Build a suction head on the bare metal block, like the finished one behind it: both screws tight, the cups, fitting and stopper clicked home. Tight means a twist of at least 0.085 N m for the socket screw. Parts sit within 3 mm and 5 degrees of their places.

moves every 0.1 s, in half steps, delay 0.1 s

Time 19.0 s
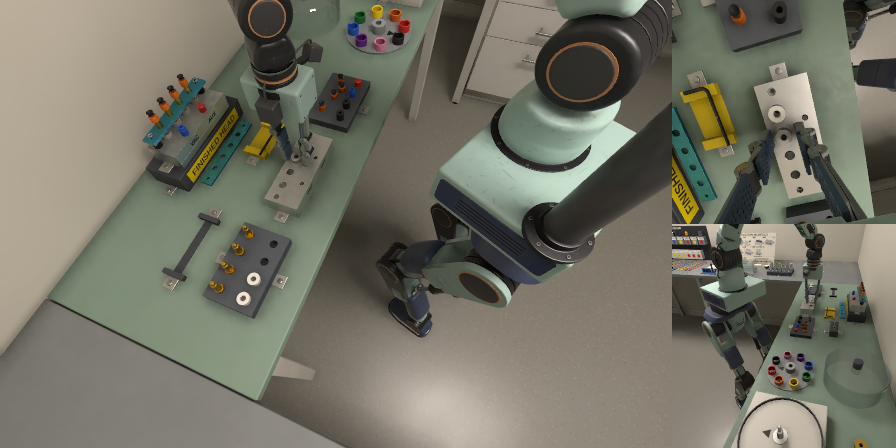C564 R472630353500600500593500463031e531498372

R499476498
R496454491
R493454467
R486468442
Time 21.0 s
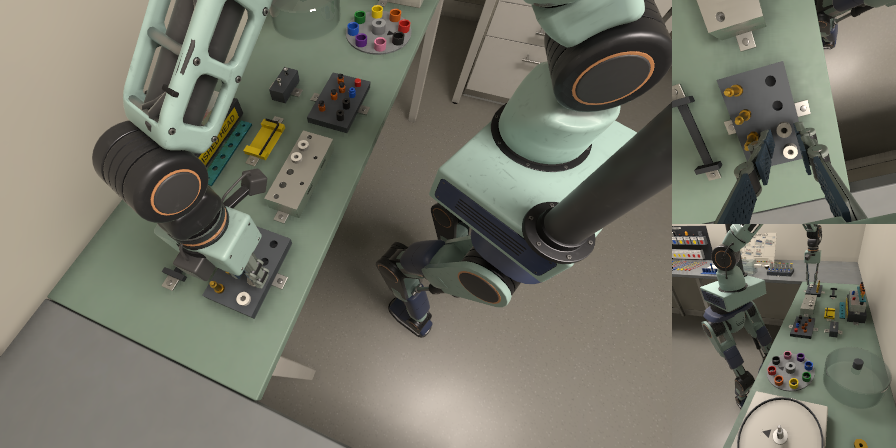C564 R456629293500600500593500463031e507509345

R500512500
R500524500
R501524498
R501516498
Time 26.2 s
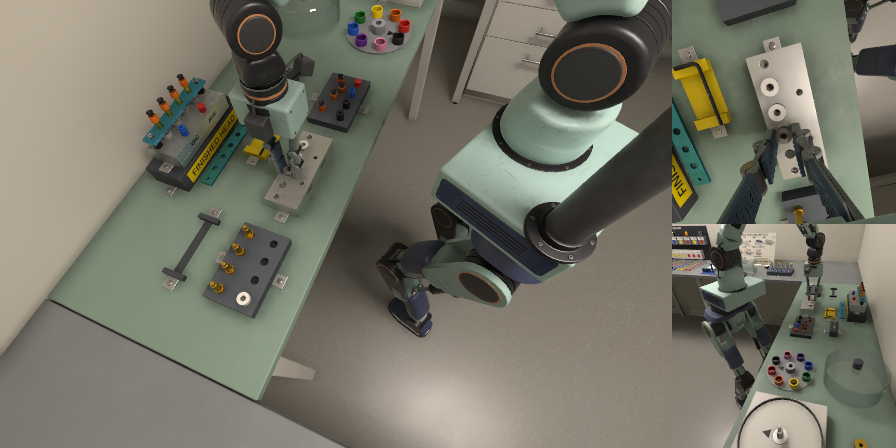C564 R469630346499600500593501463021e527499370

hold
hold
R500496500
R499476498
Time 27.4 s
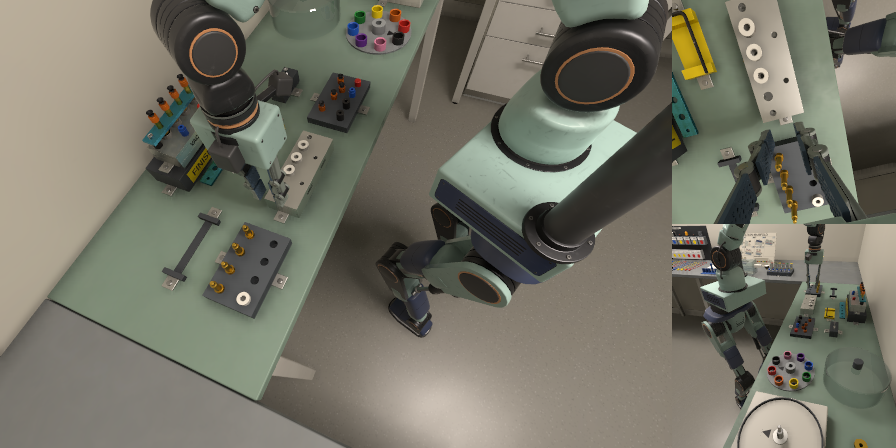C564 R463621323500600501593500463031e523499360

R476500397
R474500397
R475502399
R478512410
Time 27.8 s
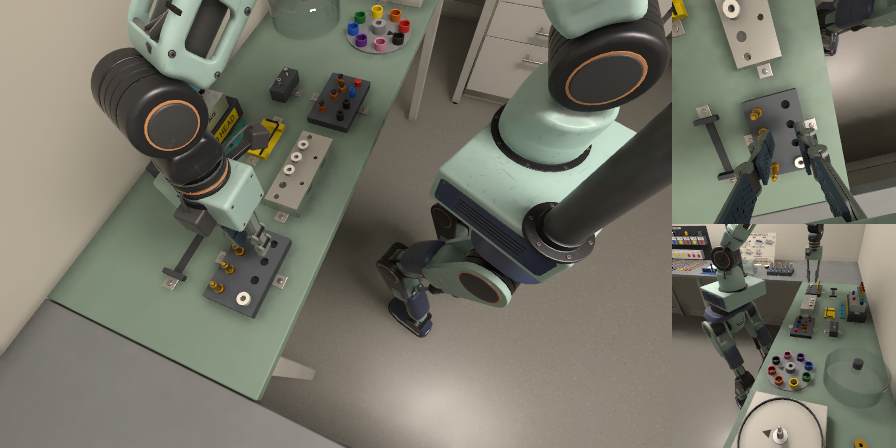C564 R457621300500600500593500463031e513504350

R482524428
R488536457
R494540479e476526491
R500526494
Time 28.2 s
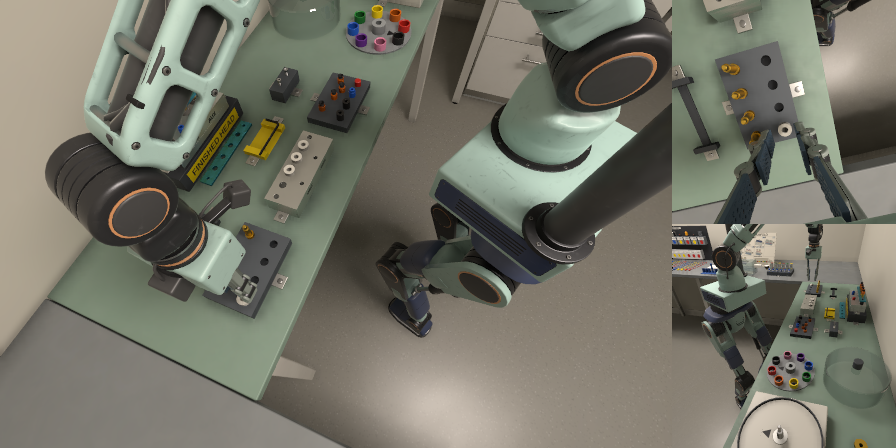C564 R453625285500600501593500463031e506511340

R500508500
hold
hold
R498512499
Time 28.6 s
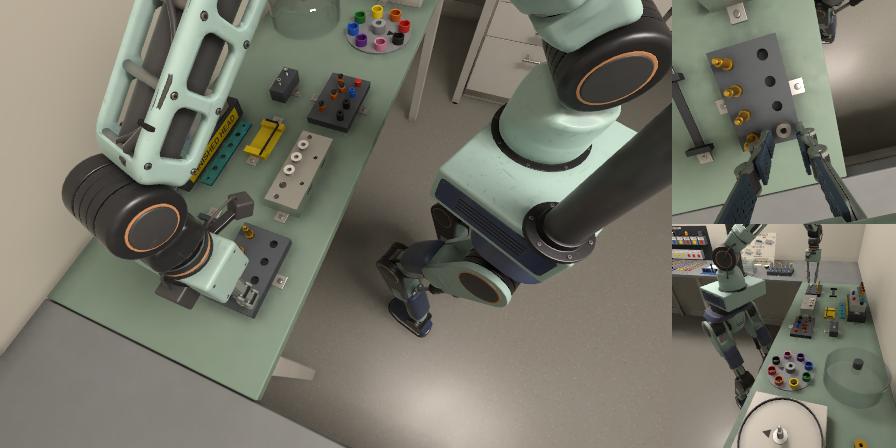C564 R453629284500600500593500463031e504513340

R498522499
R500524500
R500518500
hold
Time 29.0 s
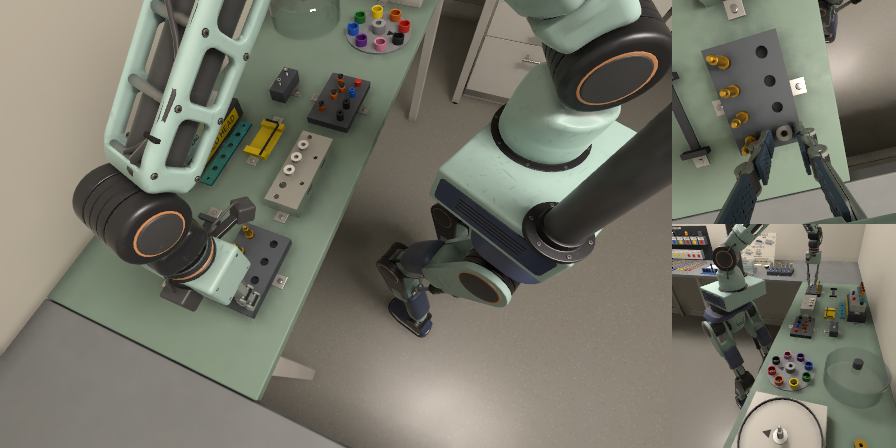C564 R453632284500600500593500463031e503515340

hold
R499500502500500500469
hold
hold
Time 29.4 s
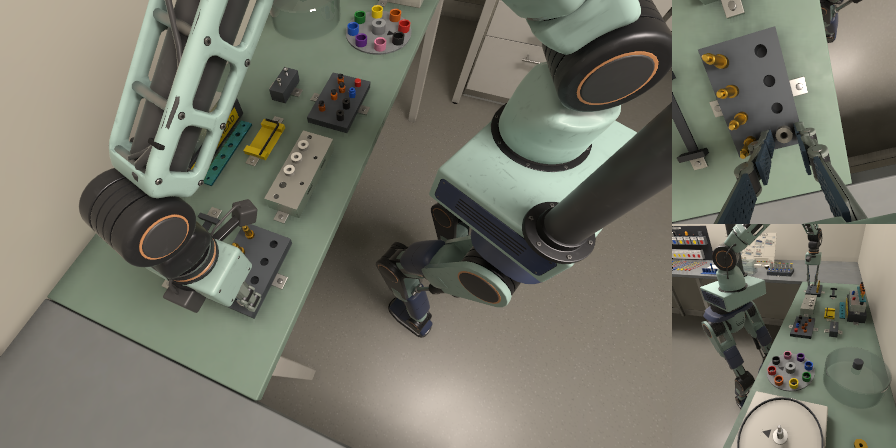C564 R453633284500600500593500463030e502515339

hold
hold
hold
hold
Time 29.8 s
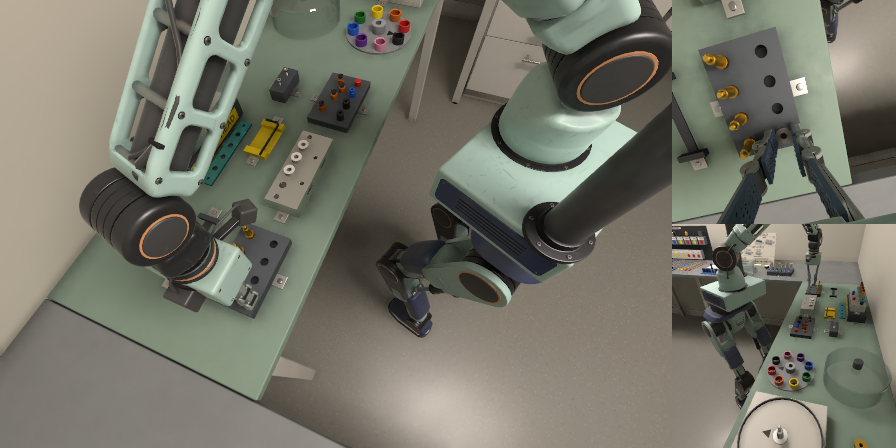C564 R453633284500600500593500463021e502515339

hold
R500480500
R503458505
R506454523
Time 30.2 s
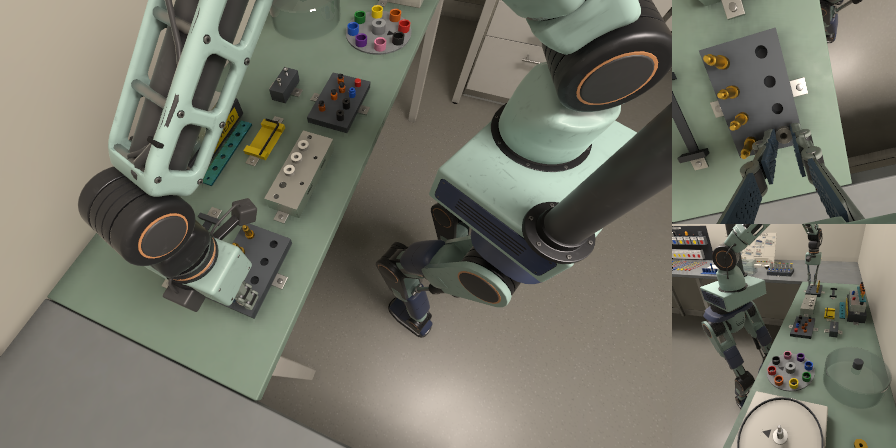C564 R453632284500600500593500463020e503515340

R512464545
R517480572
R522494590
R523500599
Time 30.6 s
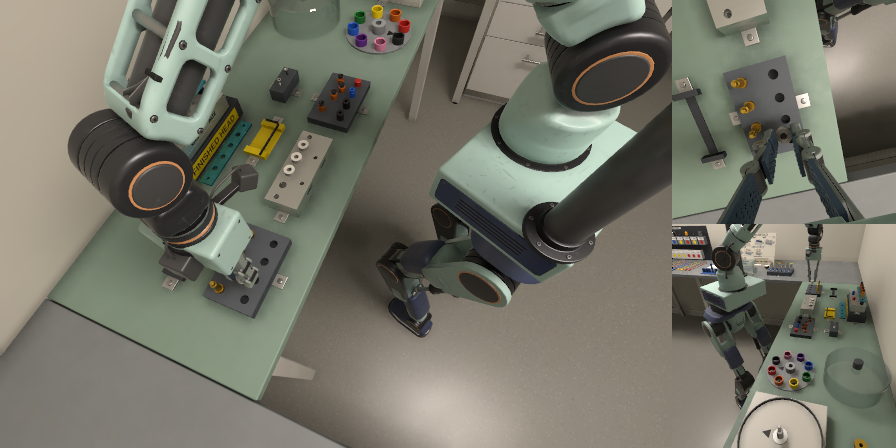C564 R455624294499600500593501463020e509508346

R523502600
R523502599
R523502599
R522500596
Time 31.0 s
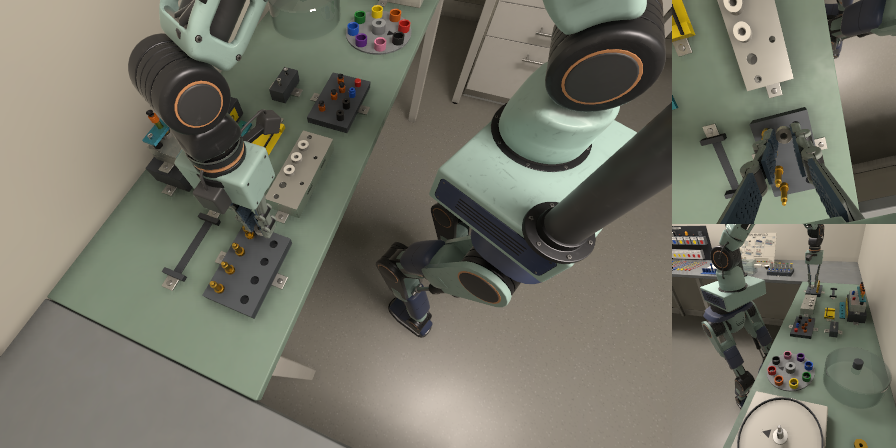C564 R460624315499600499593500463020e517502357

R521500592
R519500578
R515502556
R506500529
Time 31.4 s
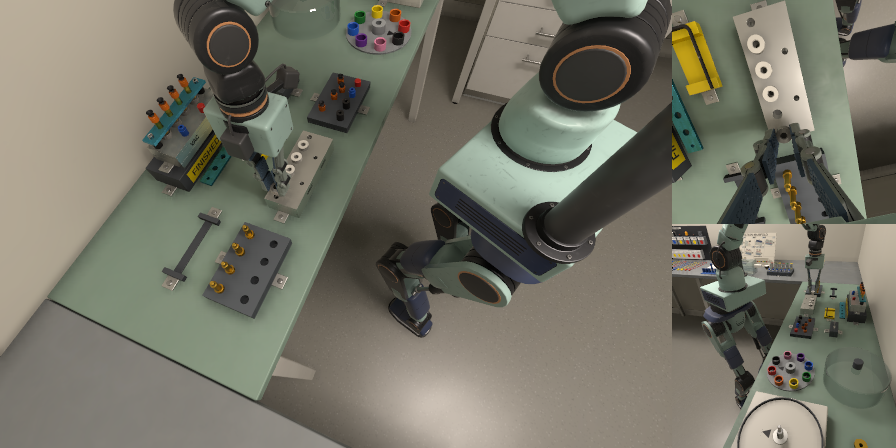C564 R465624334500600499593500463019e526498366

R502500509
hold
hold
hold
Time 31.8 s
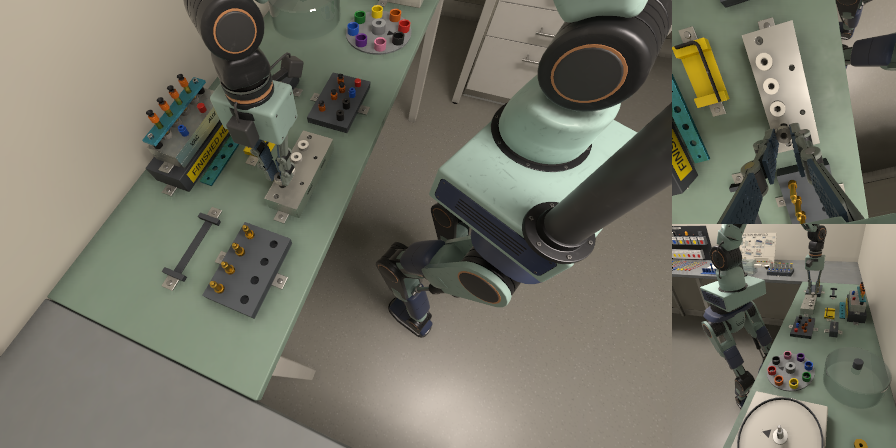C564 R466624338500600500593500463019e527498367

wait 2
R500508500
R500516500
R500526500
R499528502
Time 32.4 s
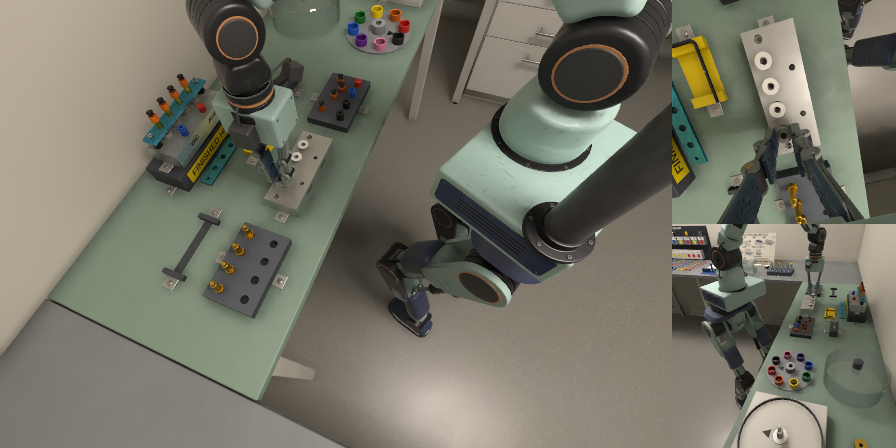C564 R466627338500600500593500463019e526499367

R500522500
R500520500
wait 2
R500532500
R500544500
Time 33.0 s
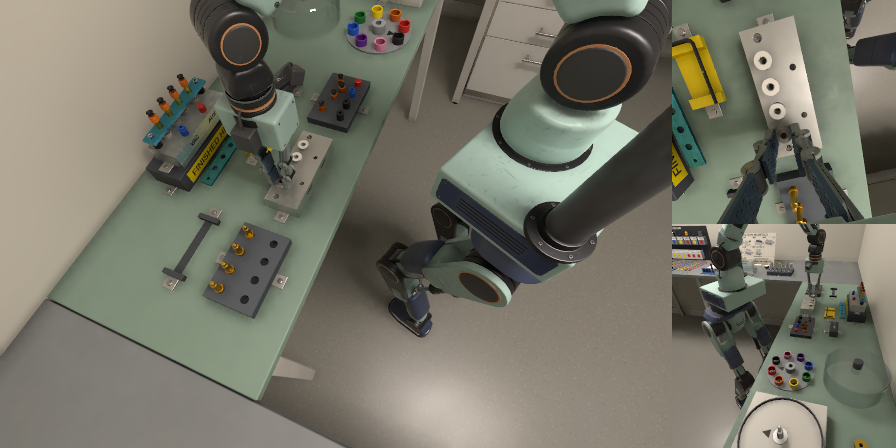C564 R466628338499600500593500463019e525499367

R500540500
hold
hold
R500516500
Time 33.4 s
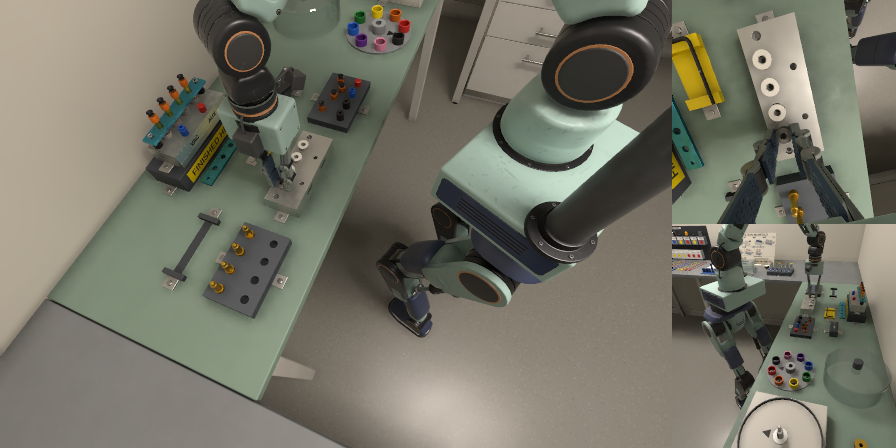C564 R466630338499600500593501463019e523500367

R500504500501500498512
R500500500
hold
hold
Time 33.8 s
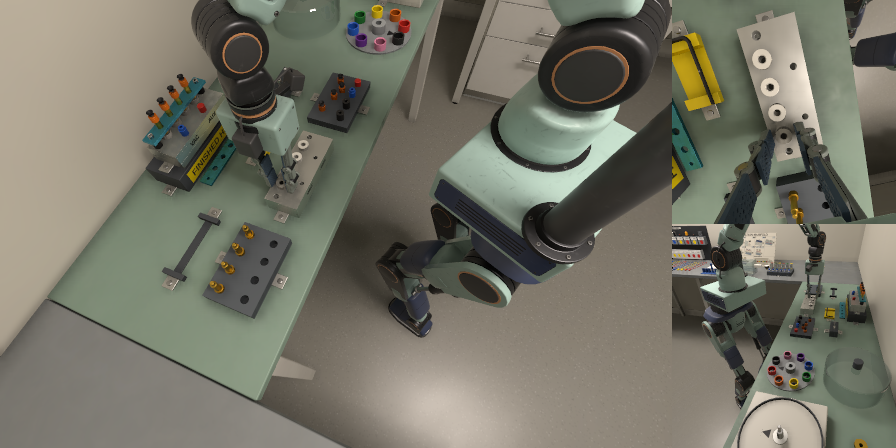C564 R466630338500600500593500463031e524500367

R500494500
R499474498e513492506
R495454490500500500489
R480456467
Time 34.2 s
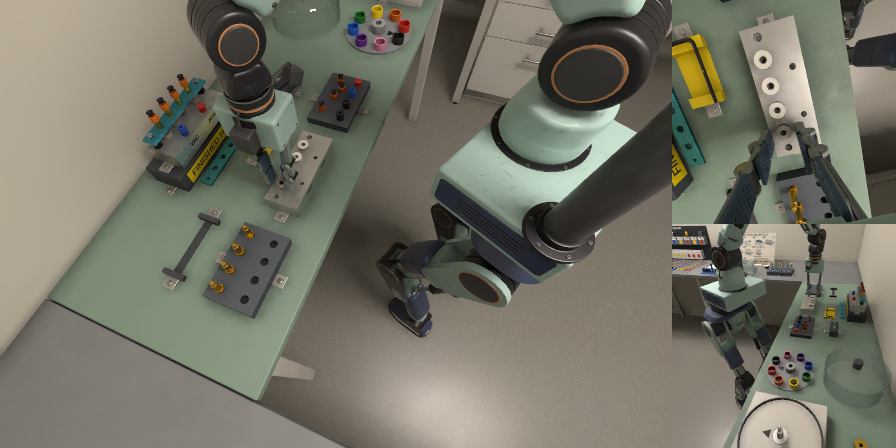C564 R466626338500600500593500463031e525499367

R467472440
R455488418
R451498413
R456502423
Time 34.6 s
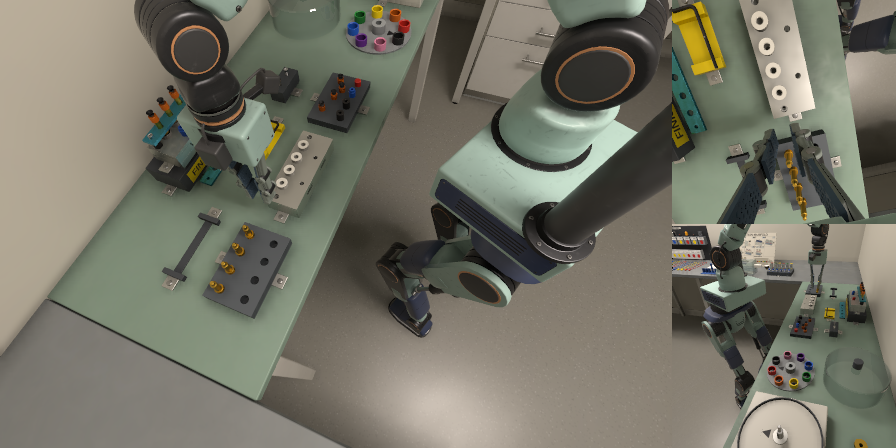C564 R458621324500600500593500463020e521500363

R467502442
R482500468
hold
hold
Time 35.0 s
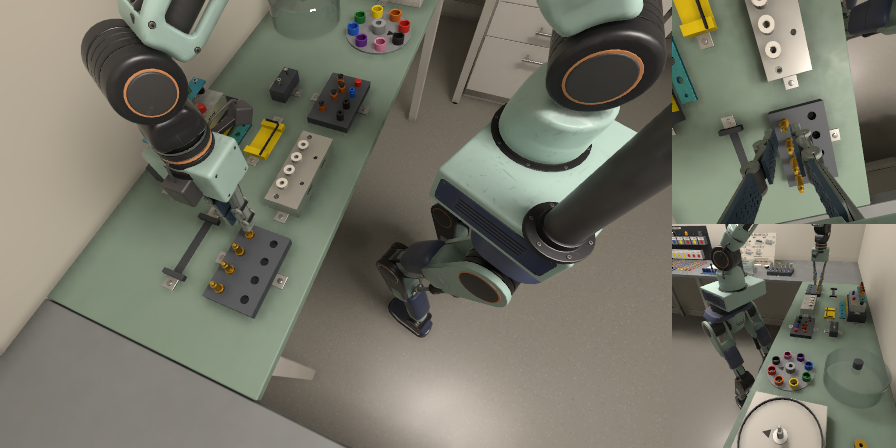C564 R452621314501600501593500463020e513505357

hold
R500520500
R500538500
R500542500
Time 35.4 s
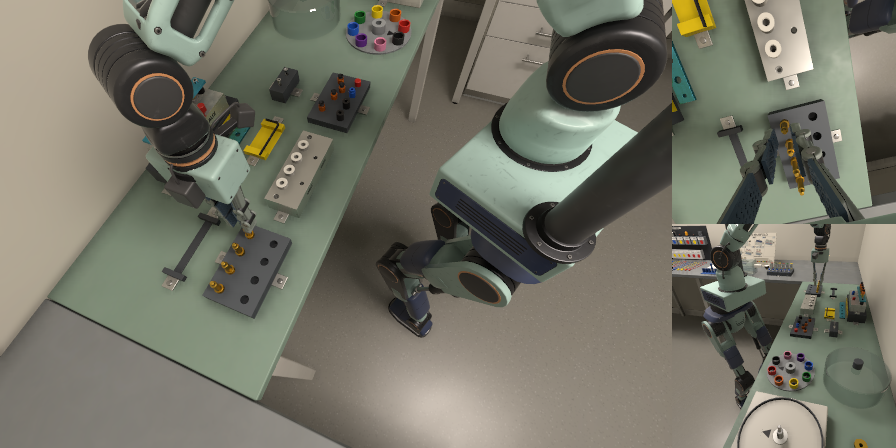C564 R452624314500600500593500463020e513506357

R501534498
R500520500
hold
hold
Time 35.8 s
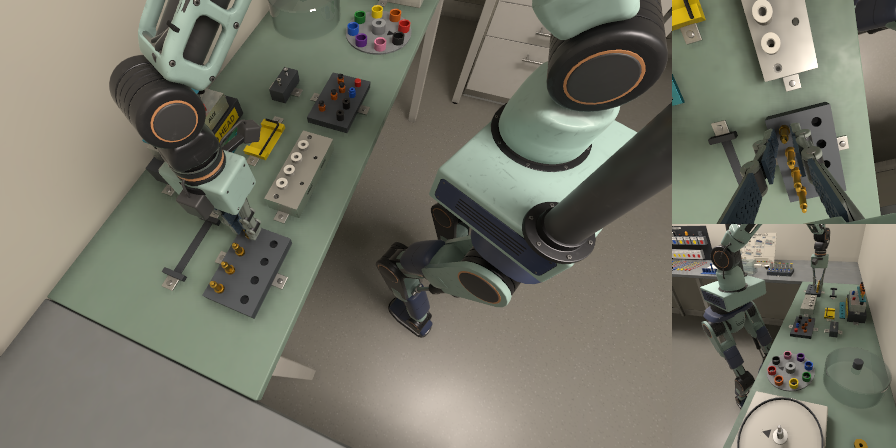C564 R452630314500600500593500463020e509509356

R500498500500500500479
hold
R500500500
hold
hold
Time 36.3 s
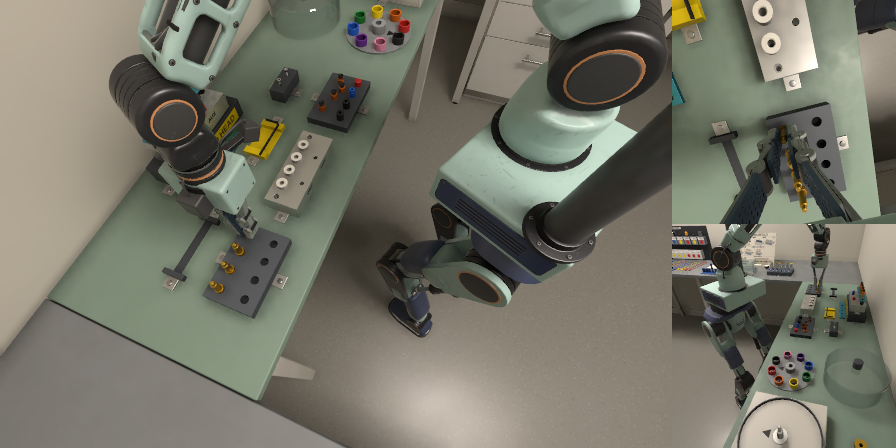C564 R452630314500600500593500463010e510509356

hold
hold
hold
R500480500
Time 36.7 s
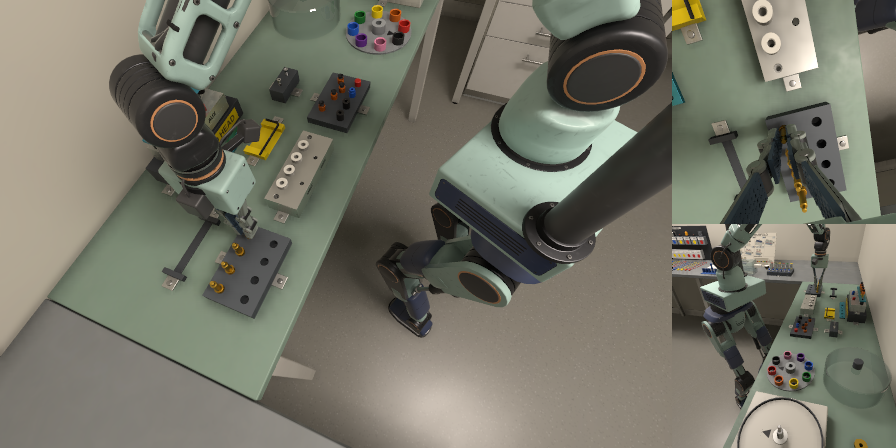C564 R452630314500600500593500463009e510509356

R502458501
R507444512
R513446527
R525462551
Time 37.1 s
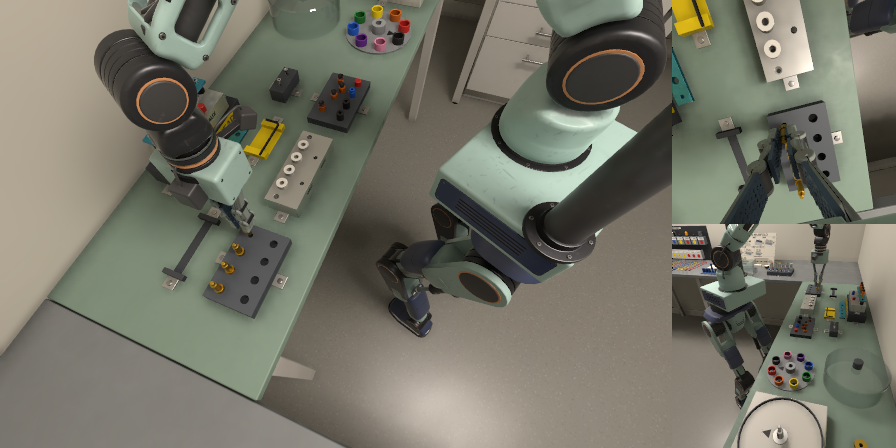C564 R453622315500600501593500463009e514505357

R534484575
R541498589
R544502592
R544502590e552480536
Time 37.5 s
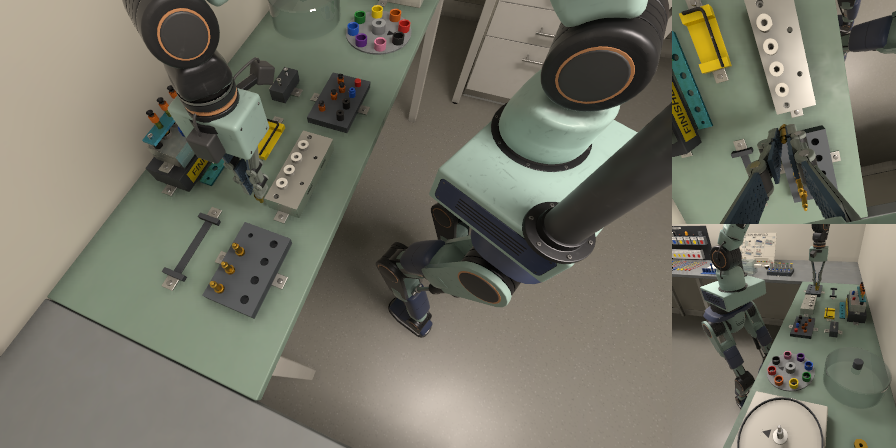C564 R459617329500600500593500463009e524498363

R544500590
R544500592
R543500588
R535502573
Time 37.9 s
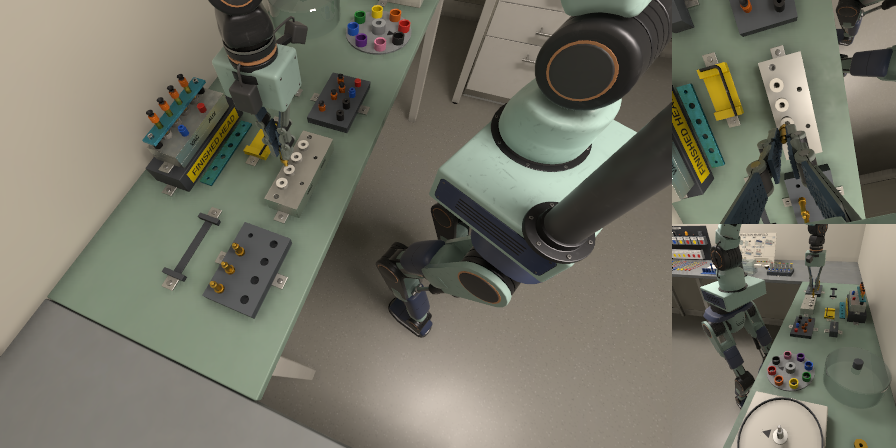C564 R469617349500600500593500463009e536494370

R525502555
R512500529
hold
hold
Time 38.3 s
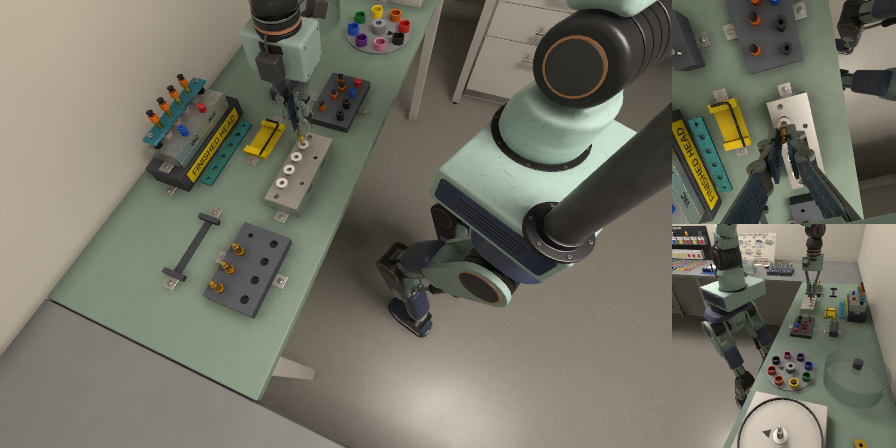C564 R475618361500600499593500463009e542492372

hold
hold
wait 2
R500508500
R500516500
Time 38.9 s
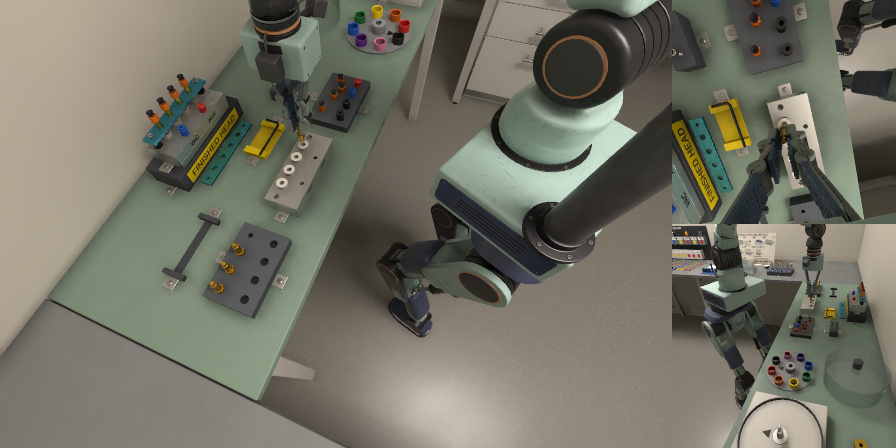C564 R475618361500600500593500463009e542492372

R500518500
R500516500
hold
hold
